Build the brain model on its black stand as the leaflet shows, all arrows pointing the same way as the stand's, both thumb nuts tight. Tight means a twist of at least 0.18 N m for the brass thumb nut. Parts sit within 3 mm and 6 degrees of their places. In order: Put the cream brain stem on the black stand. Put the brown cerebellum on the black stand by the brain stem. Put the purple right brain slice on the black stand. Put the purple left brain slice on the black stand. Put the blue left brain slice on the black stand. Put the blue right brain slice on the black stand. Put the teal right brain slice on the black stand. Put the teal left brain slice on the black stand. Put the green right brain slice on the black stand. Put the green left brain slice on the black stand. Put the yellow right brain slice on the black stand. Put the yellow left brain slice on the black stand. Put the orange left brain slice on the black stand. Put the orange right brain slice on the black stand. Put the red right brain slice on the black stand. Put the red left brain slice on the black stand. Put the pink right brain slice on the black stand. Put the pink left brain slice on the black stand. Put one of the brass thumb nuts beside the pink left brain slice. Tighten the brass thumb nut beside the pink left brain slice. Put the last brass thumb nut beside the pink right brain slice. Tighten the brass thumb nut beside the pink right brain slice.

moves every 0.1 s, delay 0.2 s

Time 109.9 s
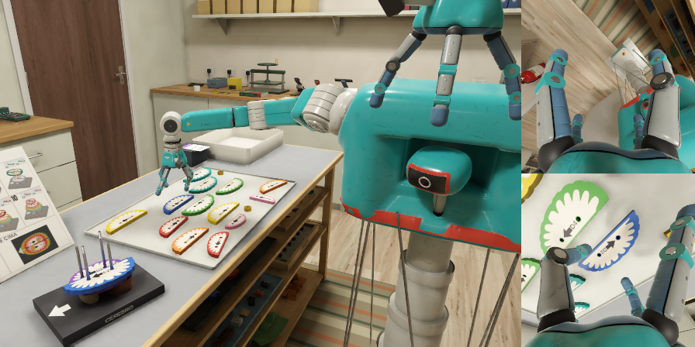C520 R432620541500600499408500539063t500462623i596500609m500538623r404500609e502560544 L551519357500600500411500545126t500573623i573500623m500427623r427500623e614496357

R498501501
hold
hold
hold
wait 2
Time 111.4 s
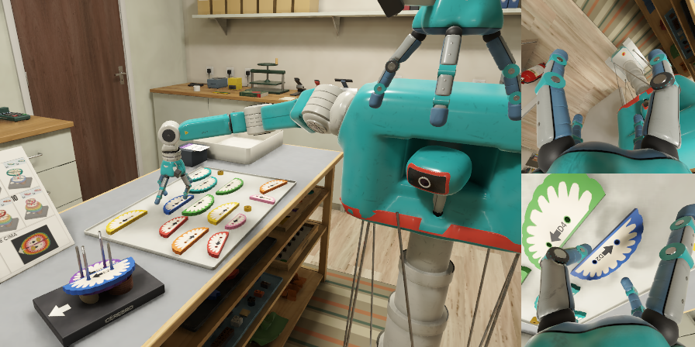C520 R430629540500600500408500540063t500462623i596500609m500538623r404500609e500563542 L550519357500600500411500545126t500573623i573500623m500427623r427500623e614496357

R498511501
hold
hold
Rt500504500m500496500
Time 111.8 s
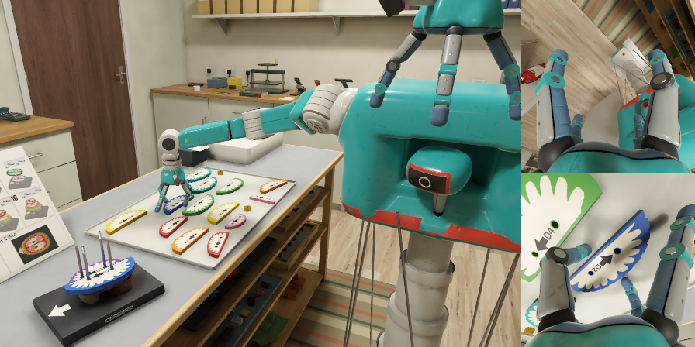C520 R430634540500600500408500540063t500462623i596500609m500538623r404500609e499566540 L551519356500600500411500545126t500573623i573500623m500427623r427500623e614496357

Rt500505500
Rt500515497i499500501m500479495r502500502
Rt500528489i496500503m500462483r503500503
Rt500536480i494500505m500453469r505500504
Rt500534481i494500505m500458471r505500504
Rt500534481i495500504m500457471r505500504
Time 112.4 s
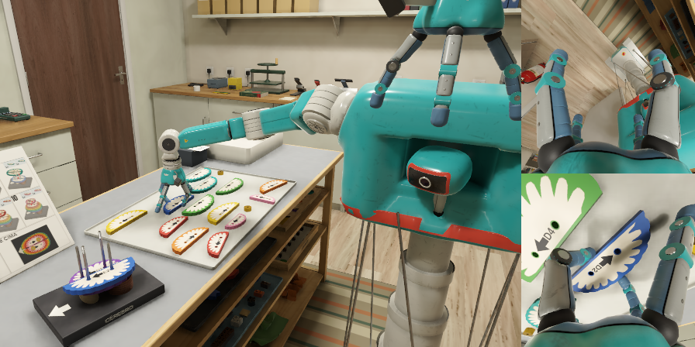C520 R430634540500600500408500540048t500468622i595500610m500529621r405500610e499566540 L551519356500600500411500545126t500573623i573500623m500427623r427500623e614496357

Ri495500504r505500504
Ri494500504r506500504
R498500502r506500504
R499490501r506500504
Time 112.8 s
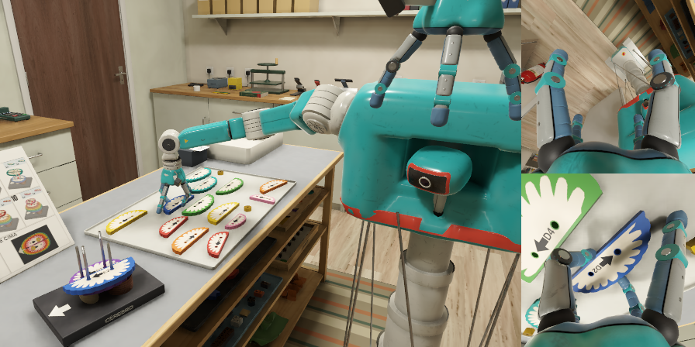C520 R430634540500600500408500540046t500470621i589500615m500529621r411500614e499567540 L551519357500600500411500545126t500573623i573500623m500427623r427500623e614496357

R498478498t500533482i497500502m500456470r506500503e508489509
R496468486500501500500i496500502r506500503
R493464472500502500500
R491469456500502500500r504500502
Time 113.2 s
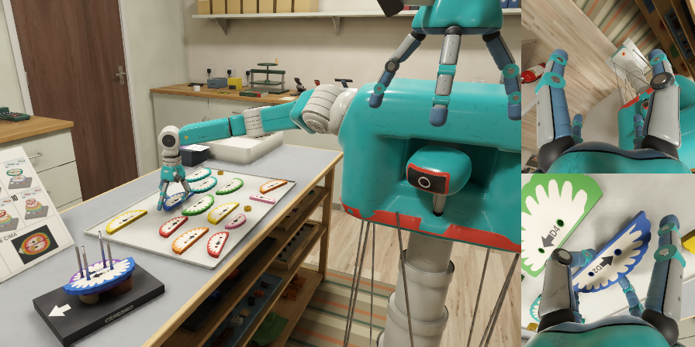C520 R430630540500600500408500540046t500470621i584500618m500529621r417500619e499565541 L551519357500600500411500545126t500573623i573500623m500427623r427500623e614496357

R490476446500503499500i497500501r504500502
R489480441500505499500i497500502e481494487
R488480441499505500500e479495484
R489481441499505500500i497500501e477493481
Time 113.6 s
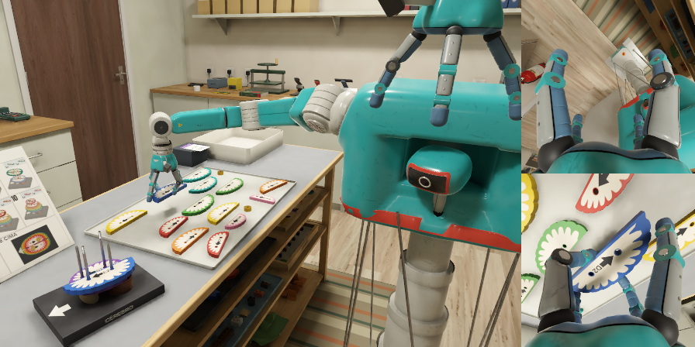C520 R427616522500600500410500543046t500470621i580500620m500529621r423500621e495559540 L551519357500600500411500545126t500573623i573500623m500427623r427500623e614496357

R489480441500506500500i499500500e475491477
R489480441500506500500
R488481441499506500500i499500500
R488482441499506500500
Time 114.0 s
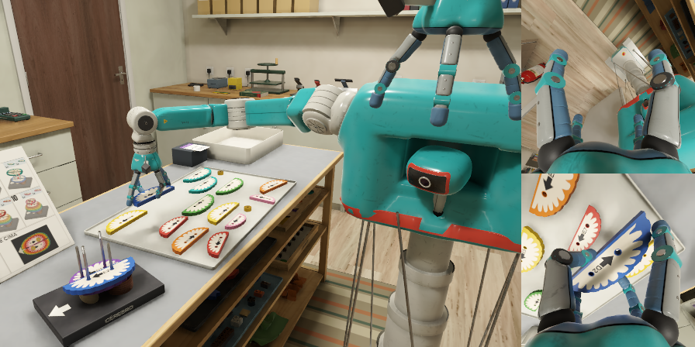C520 R421607497500600501414500551046t500470621i576500622m500529621r423500621e483556531 L551519357500600500411500545126t500573623i573500623m500427623r427500623e614496357

R489483441499507500500
R489486444499506500500e478489462
R489488449499505500500
R490490451499505500500e483489462
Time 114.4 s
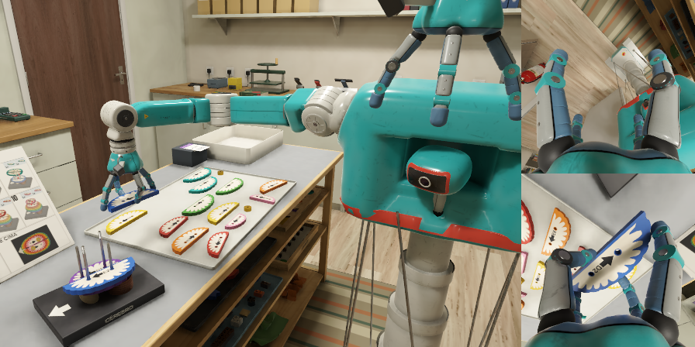C520 R416599471500600500419500559046t500470621i575500622m500529621r423500621e471550516 L551519357500600500411500545126t500573623i573500623m500427623r427500623e614496357

R490492453499504500500e486494462
R490493454499504501500
R489495453499504501500
R490497453500503500500
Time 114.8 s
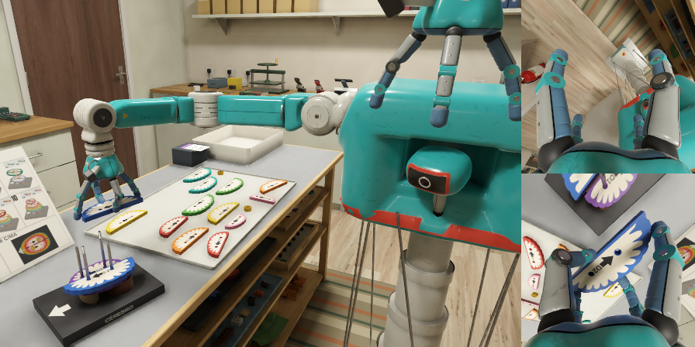C520 R411595449501600500423500564046t500470621i575500622m500529621r423500621e462548499 L551519356500600500411500545126t500573623i573500623m500427623r427500623e614496357

R493497462
R495498475499501500500
R497499489
hold
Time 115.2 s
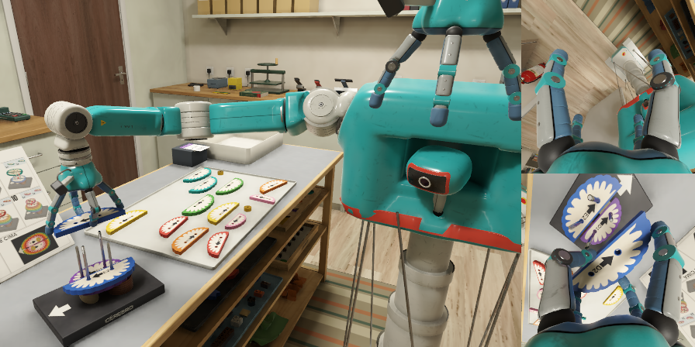C520 R407593429501600501426500567046t500470621i575500622m500529621r423500621e458551479 L550519356500600500411500545126t500573623i573500623m500427623r427500623e614496357

R498500500500500501500
hold
hold
hold
